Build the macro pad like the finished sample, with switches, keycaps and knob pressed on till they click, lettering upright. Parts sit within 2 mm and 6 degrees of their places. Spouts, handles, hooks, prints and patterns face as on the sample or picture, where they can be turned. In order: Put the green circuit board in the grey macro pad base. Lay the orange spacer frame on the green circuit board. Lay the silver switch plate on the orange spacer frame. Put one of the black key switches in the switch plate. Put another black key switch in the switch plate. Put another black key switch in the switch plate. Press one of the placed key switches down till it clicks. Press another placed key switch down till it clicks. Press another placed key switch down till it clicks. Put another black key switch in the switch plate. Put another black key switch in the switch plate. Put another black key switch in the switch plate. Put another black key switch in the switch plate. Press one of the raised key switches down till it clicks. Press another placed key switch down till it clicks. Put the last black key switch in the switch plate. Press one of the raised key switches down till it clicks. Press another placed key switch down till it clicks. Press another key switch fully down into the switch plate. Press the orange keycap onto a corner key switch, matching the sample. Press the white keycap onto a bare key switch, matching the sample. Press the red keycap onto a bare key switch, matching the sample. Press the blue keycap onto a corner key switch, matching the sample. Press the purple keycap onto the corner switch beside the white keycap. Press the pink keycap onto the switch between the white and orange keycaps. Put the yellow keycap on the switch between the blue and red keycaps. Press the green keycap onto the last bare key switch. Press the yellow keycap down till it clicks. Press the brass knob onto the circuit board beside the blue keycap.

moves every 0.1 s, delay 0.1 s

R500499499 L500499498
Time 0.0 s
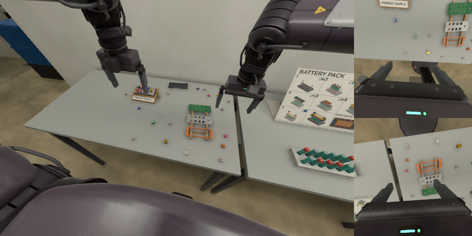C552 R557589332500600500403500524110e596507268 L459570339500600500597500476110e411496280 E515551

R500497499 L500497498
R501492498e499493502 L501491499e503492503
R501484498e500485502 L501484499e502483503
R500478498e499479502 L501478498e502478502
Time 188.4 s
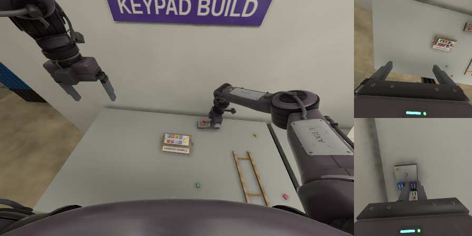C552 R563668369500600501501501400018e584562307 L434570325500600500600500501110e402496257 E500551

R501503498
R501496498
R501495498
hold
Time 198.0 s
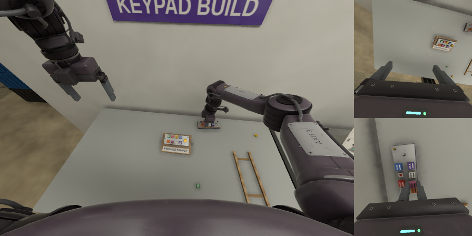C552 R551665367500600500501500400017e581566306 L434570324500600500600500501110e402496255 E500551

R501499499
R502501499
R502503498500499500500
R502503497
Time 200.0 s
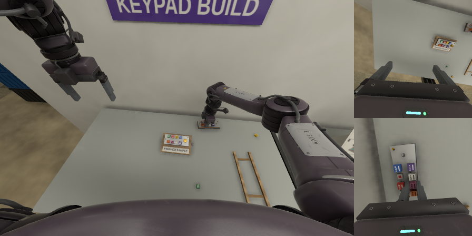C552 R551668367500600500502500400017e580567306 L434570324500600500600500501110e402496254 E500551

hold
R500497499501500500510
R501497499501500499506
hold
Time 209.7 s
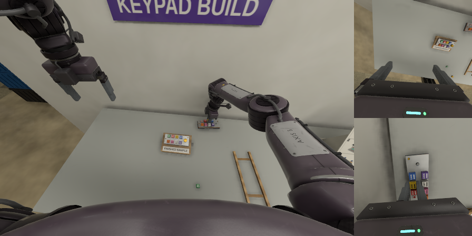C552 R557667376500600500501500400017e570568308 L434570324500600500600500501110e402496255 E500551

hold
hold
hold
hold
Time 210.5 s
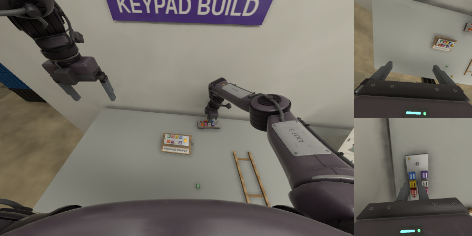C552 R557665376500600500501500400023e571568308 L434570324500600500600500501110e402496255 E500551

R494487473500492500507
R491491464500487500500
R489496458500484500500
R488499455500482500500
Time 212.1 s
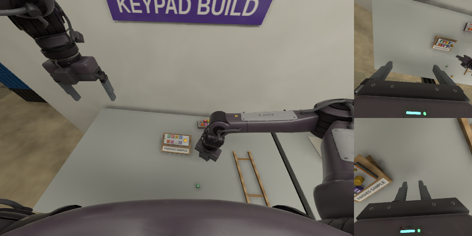C552 R538660306500600501585501447030e604560295 L434570325500600500600500501110e402496255 E500551

R488500457499482500500
R488501457500482500500
R488503457500482500500
R489510461500481500500e480511510
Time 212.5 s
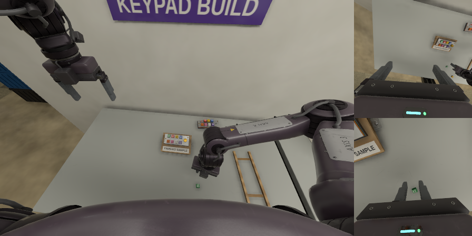C552 R532661287500600500596500473030e601563298 L434570325500600500600500501110e402496255 E500551

R491517468500482500500
R495521481500486500500
R499523492500489500500
R500520498500494500500
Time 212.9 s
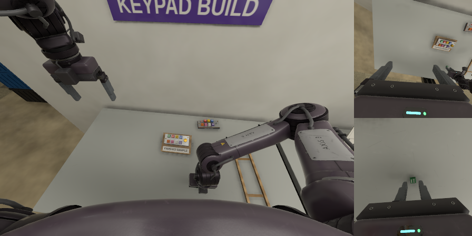C552 R529669276500600500600500497030e593569301 L434570325500600500600500501110e402496256 E500551

R501514500
R501507499
hold
hold
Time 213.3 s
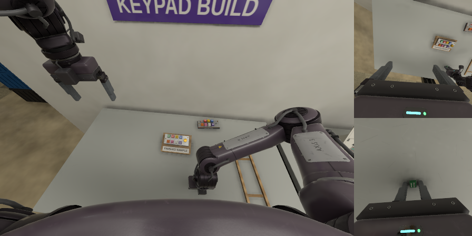C552 R529674276500600500600500501030e592573300 L434570325500600500600500501110e402496255 E500551

hold
hold
R501500500
R500500502
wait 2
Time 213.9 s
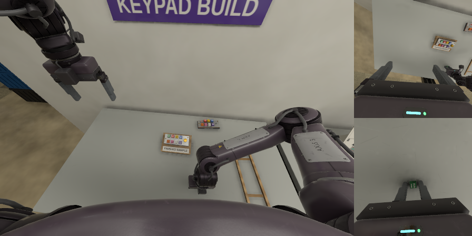C552 R529674277500600500600500500030e592573300 L434570325500600500600500501110e402496256 E500551

hold
R501500499500500500470
hold
hold
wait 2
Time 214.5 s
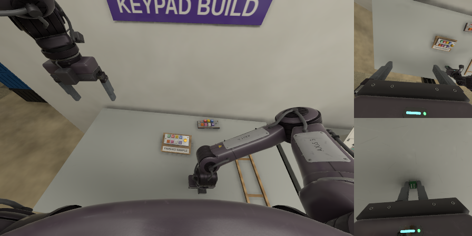C552 R529675277500600500600500500018e592573300 L434570325500600500600500501110e402496256 E500551

hold
R501495500500498500500
R501486500500494500500
R501477506500489500500
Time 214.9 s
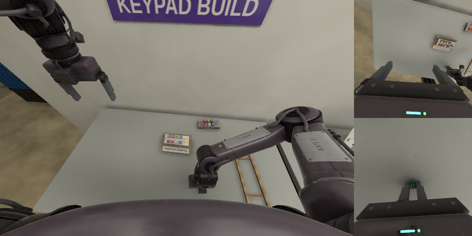C552 R530673277500600500600500503017e592572300 L434570325500600500600500501110e402496256 E500551

R503471517500485500500
R505474529500482500500
R507483540500482500500
R508491546500482500500e509478498
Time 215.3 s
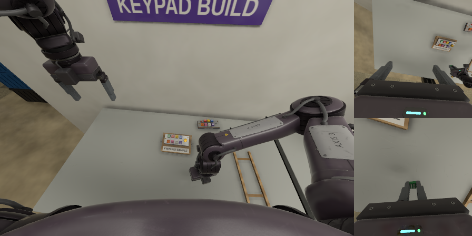C552 R531662287500600500596500527017e595563301 L434570325500600500600500501110e402496256 E500551

R509496547500482500500
R509499547500481500500
R508500547500481500500
R509500548501482500500
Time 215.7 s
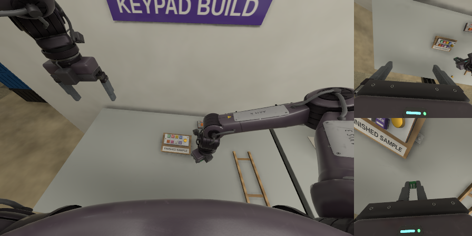C552 R534661308500600500585500553017e598555300 L434570325500600500600500501110e402496255 E500551

R509500547501482501500
R508499547500481500500e489492508
R509499547500481500500e483492509
R508499547501481500500
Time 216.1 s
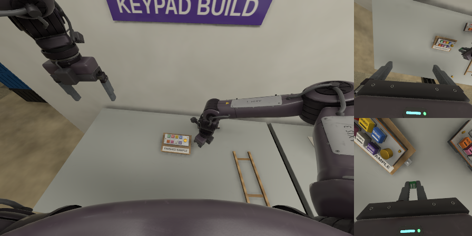C552 R538661330500600500567500574017e595552302 L434570325500600500600500501110e402496255 E500551

R509499547501481500500
R508499547500482500500
R509499547500482500500
R508499547501481500500
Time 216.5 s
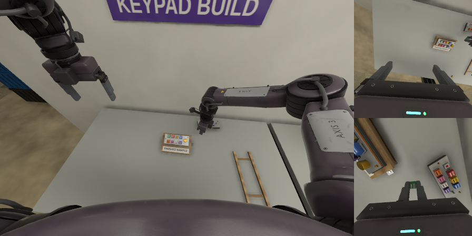C552 R541661352500600499543501590017e586550305 L434570325500600500600500501110e402496255 E500551

R509501545501481500500e467513509
R508502540501482500500e466519508
R507503534501482500500e464524506
R505505523501483500500e468524503
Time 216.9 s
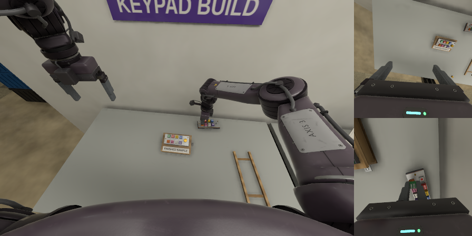C552 R544662371500600500516500599017e573555309 L434570324500600500600500501110e402496255 E500551

R503509510501487500500e476520501
R502508503501492500500e484514501
hold
hold
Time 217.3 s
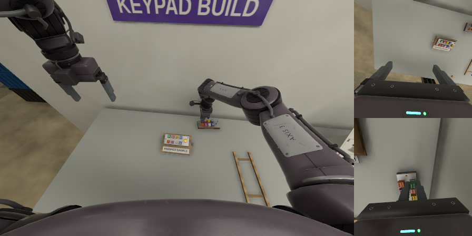C552 R545665376500600500499500600017e564562309 L434570324500600500600500501110e402496255 E500551

hold
hold
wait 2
R502500496
R502500495
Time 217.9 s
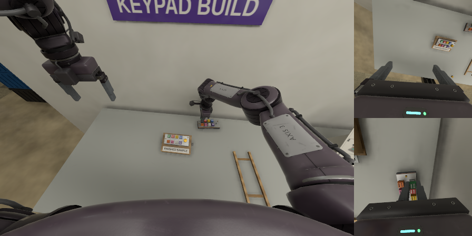C552 R545665376500600500499500600017e564562309 L434570324500600500600500501110e402496255 E500551

hold
hold
hold
R500500498
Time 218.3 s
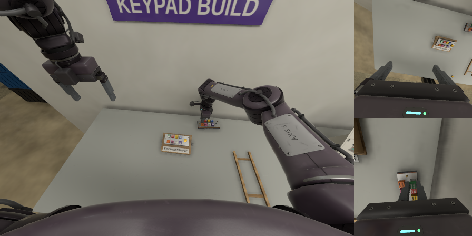C552 R545665376500600500499500600017e565562309 L434570324500600500600500501110e402496255 E500551

R500502498500501500500
R500503498
R501503498
R501502498
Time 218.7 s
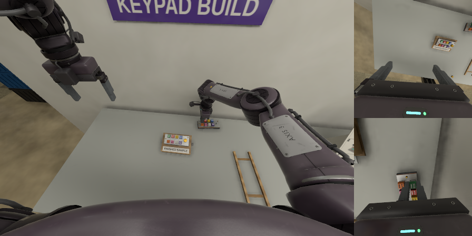C552 R545667376500600500500500600017e564563309 L434570324500600500600500501110e402496255 E500551

R501503497
R501505497
R501507497
R501510497
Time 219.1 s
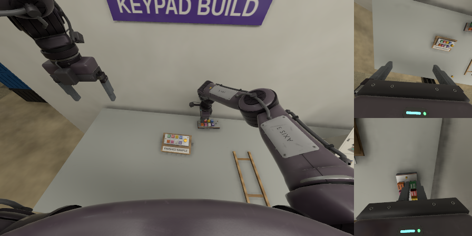C552 R545668376500600501500499600017e563564310 L434570324500600500600500501110e402496255 E500551

R501513497
hold
R501511498
R501504498
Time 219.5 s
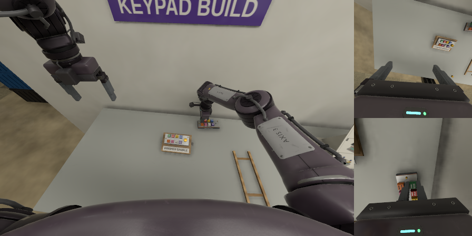C552 R545668377500600501500499600018e561566311 L434570325500600500600500501110e402496257 E500551

R501497498
R501496498
hold
hold
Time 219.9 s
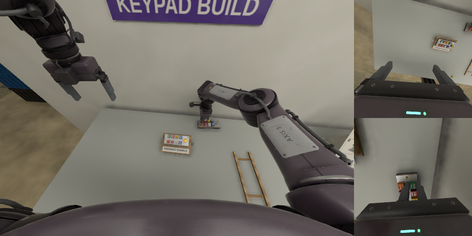C552 R545668375500600500500500600017e563564309 L434570325500600499600500501110e402496255 E500551

hold
R501496497
hold
hold
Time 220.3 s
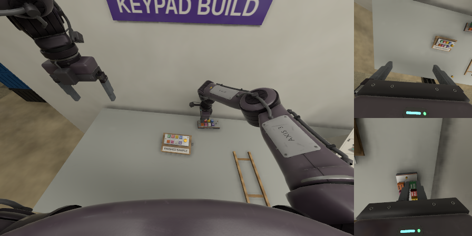C552 R545667376500600500500500600017e564564309 L434570324500600500600500501110e402496255 E500551

R501497498500500499510
R501497497500500499506
hold
hold
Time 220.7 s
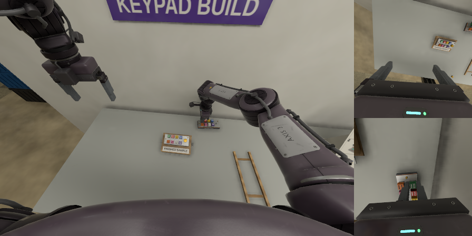C552 R545667376500600500500500600026e563564309 L434570324500600500600500501110e402496254 E500551

hold
hold
hold
R501497497
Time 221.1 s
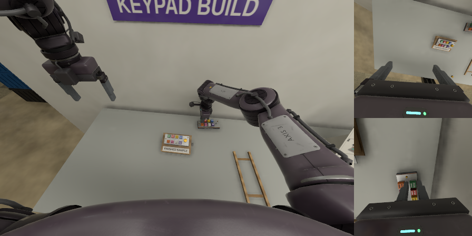C552 R545667376500600500500500600023e563564309 L434570324500600500600500501110e402496255 E500551

R501494497
R501491498
R500491497
R500494497
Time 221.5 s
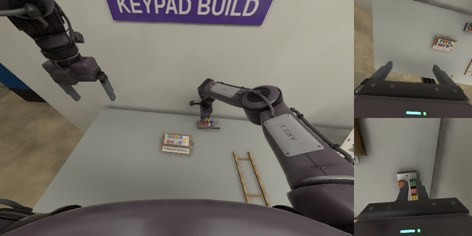C552 R545664376500600500500500600023e564562309 L434570324500600500600500501110e402496255 E500551

R501497498
hold
R501499497500500500477
R501499497
hold
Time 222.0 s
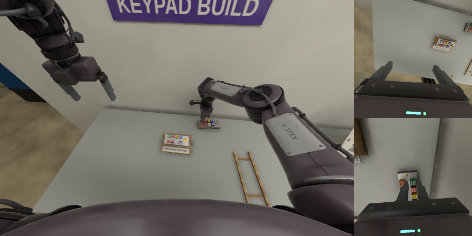C552 R545664376500600500500500600023e565561310 L434570324500600500600500501110e402496255 E500551

hold
hold
hold
hold
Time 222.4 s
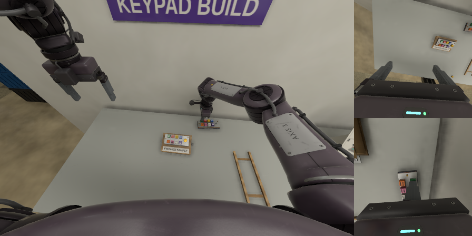C552 R545663376500600500500500600000e565561310 L434570324500600500600500501110e402496255 E500551

R505500492
R511500485500499501500
R515499481
R515500480500500500500
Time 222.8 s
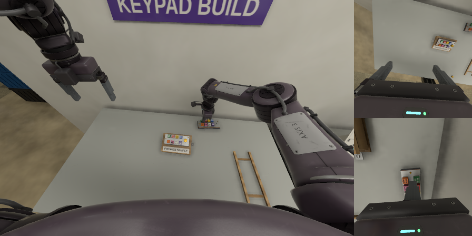C552 R548664372500600500499500600000e571559309 L434570324500600500600500501110e402496255 E500551

R510502486
R504506493
R500509497
R500509499
